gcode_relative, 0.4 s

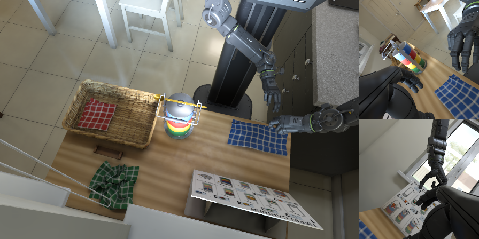R 276 129 177, 64 18 -74, 72 20 67, 59, tips 13 3 105, 20 75 105, 6 75 105, -8 34 56, -18 33 50. L 402 145 237, 0 -2 -100, 13 99 -2, 45, tips 13 -10 104, 20 -68 105, 5 -68 105, -9 -34 55, -18 -33 50. Base. Camera 841 -185 1069, -42 -5 -91, -22 97 4

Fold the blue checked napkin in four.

T1 G91 G1 X0.2 Y0.1 Z-8.5 A0.0 B0.0 C0.0 S59.4
T2 G91 G1 X0.4 Y0.0 Z-8.6 A0.0 B0.0 C0.0 S45.8
